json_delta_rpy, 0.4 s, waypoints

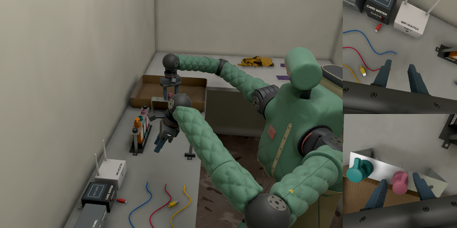R 509 -542 128, -1 0 -100, 99 17 -1, 55. L 706 11 204, 39 -16 -91, -23 -97 7, 37. Camera 916 1032 948, -22 -84 -50, -97 25 0

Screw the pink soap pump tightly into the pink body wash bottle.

{"right": {"position": {"x": 0.2, "y": 0.1, "z": -4.7}, "rotation": {"roll": -0.1, "pitch": -0.1, "yaw": 0.0}}, "left": {"position": {"x": 0.1, "y": 0.5, "z": 0.4}}}
